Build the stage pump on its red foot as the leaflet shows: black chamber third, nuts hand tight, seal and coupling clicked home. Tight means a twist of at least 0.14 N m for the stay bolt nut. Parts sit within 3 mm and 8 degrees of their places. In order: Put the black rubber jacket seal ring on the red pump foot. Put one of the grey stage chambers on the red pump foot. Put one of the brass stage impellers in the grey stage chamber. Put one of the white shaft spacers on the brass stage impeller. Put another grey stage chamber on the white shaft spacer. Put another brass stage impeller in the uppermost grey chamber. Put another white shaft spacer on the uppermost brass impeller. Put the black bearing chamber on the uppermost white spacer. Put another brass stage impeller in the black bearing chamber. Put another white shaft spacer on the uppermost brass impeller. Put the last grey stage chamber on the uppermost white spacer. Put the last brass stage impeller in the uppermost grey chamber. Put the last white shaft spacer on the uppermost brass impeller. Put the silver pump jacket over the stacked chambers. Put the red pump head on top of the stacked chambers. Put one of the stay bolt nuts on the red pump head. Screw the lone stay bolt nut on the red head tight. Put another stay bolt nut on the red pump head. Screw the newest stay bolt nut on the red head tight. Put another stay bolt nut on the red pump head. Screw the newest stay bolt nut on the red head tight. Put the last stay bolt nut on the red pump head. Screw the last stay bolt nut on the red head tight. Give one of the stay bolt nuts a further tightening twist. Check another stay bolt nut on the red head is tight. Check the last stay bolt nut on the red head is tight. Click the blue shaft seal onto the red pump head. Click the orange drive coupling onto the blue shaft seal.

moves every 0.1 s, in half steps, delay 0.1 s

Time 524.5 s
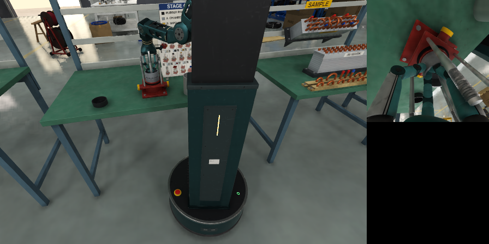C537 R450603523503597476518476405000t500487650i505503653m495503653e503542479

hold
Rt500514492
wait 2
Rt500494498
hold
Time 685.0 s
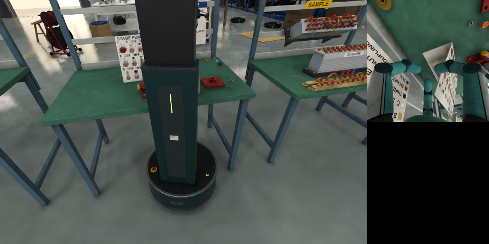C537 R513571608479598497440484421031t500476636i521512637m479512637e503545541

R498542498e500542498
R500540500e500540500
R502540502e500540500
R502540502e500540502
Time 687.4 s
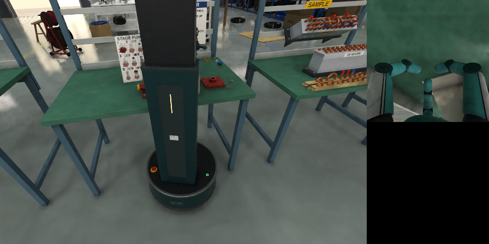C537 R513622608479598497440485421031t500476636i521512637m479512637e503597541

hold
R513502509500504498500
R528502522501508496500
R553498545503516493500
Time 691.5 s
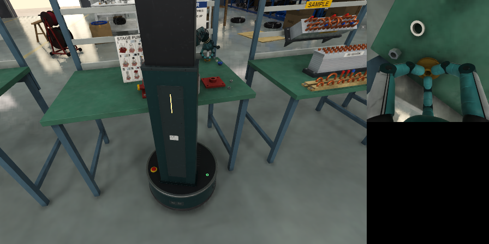C537 R551631643501599511411506455016t500483635i514508636m487507636e515570565

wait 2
R500488500
R500474500
R500462500
R499460496500498500500
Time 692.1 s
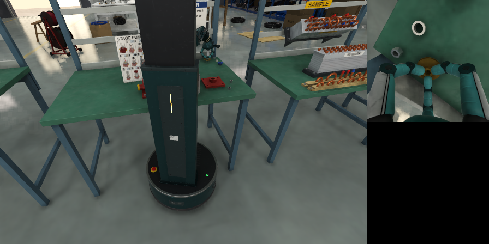C537 R551629643501599511411506455015t500483635i514508636m487507636e515570565

R497472485498492502500i492495494
R489484473498488502500t500505497i491495493m509495494
R470470474498490502500t500506497i489494492m510494493
R451444480499496504500t500506496
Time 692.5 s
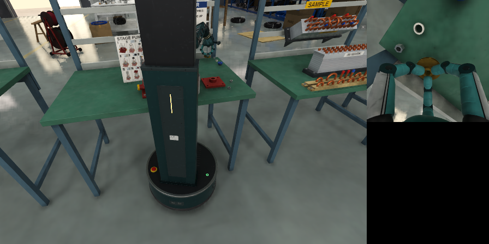C537 R550623640500599510413505451015t500484635i514508636m487507636e515574563

R434418483499506508500
R423404477496514511500m511494493
R423398475496512511500i489494491
R432406473498506510500
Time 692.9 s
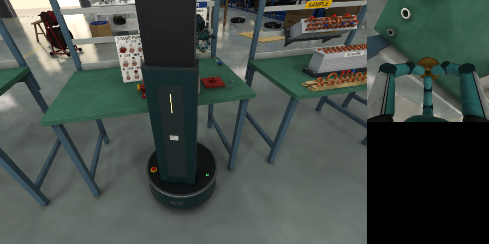C537 R537608635495599510412500453015t500484636i514508636m487507636e510576563

R450428476499500508500
R468454484499496506500
R485478493
hold
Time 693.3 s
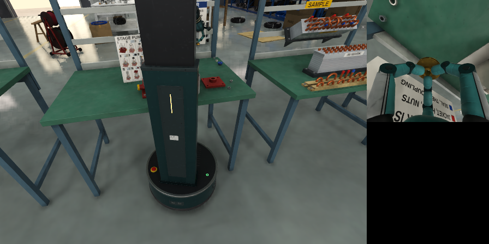C537 R526592631490599509411496454015t500484636i514508636m487507636e506574565

hold
hold
hold
B495500501
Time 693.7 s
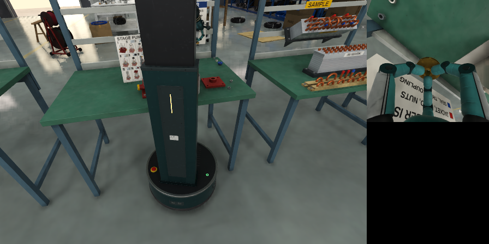C537 R525592630490599509411495454015t500484636i514508636m487507636e506573565

B488500502
B479500503
B470500504
B461500506
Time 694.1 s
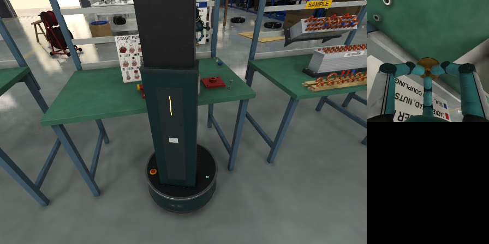C537 R523592625490599509412495453015t500484636i514508636m487507636e505573561

B454500507
B448500508
B442499509
B437499510
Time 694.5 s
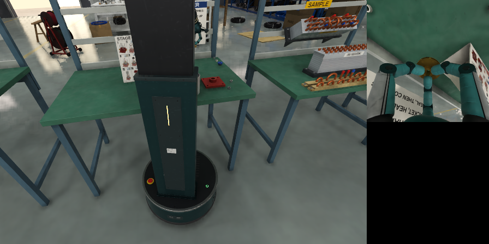C537 R518592605489599509413495452015t500484636i514508636m487507636e501573543

B433499509
B430499508
B428499510
B427499510
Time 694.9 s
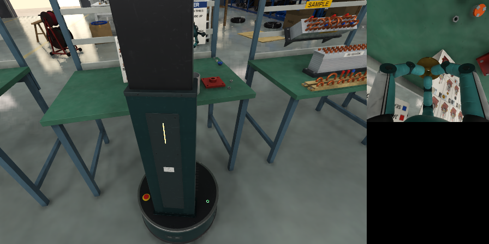C537 R510592578489599508414495449015t500484636i514508636m487507636e495573515

B428499510
B430499509
B433500509
B437500508
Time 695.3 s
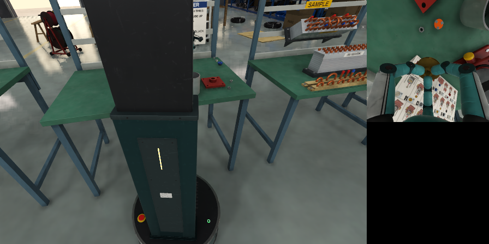C537 R502591548489599508416495446015t500484636i514508636m487507636e490573485

B442500509
B448500509
B455500507
B462500506
